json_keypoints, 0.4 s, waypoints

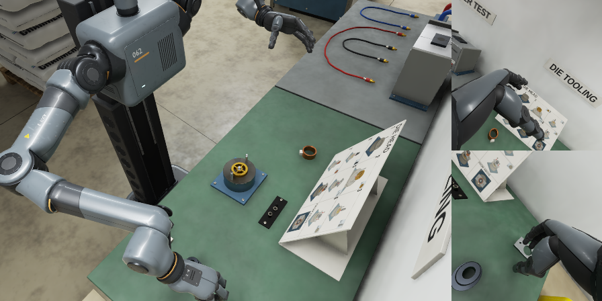R 608 -409 114, 1 0 -100, 94 34 1, 42, tips 17 18 124, 26 76 125, 6 76 124, -13 40 67. L 467 229 405, 61 -75 -27, -78 -62 -3, 96, tips 17 13 122, 29 -106 123, 6 -107 125, -18 -107 121. Base. Camera 812 -577 918, -39 52 -76, 82 57 -3
{"right": {"points": [607.4, -409.2, 233.6, 579.3, -419.4, 113.3, 637.2, -398.4, 113.8], "thumb": [17.0, 18.0, 123.5], "index": [26.2, 75.8, 124.7], "middle": [5.6, 76.4, 124.3], "ring": [-13.1, 39.8, 66.9]}, "left": {"points": [394.5, 318.5, 436.9, 422.1, 192.6, 402.9, 512.7, 264.9, 406.8], "thumb": [16.9, 12.6, 122.0], "index": [29.1, -106.0, 123.5], "middle": [5.6, -106.9, 124.6], "ring": [-18.0, -107.0, 121.0]}, "base": [0.0, 0.0, 0.000]}

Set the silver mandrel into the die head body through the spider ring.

{"right": {"points": [620.3, -440.5, 211.5, 592.4, -451.3, 91.3, 650.3, -430.4, 91.7], "thumb": [17.0, 17.7, 123.6], "index": [26.0, 76.3, 124.7], "ring": [-13.2, 39.7, 66.9]}, "left": {"points": [394.5, 318.8, 436.8, 422.1, 192.9, 402.8, 512.7, 265.2, 406.7]}}
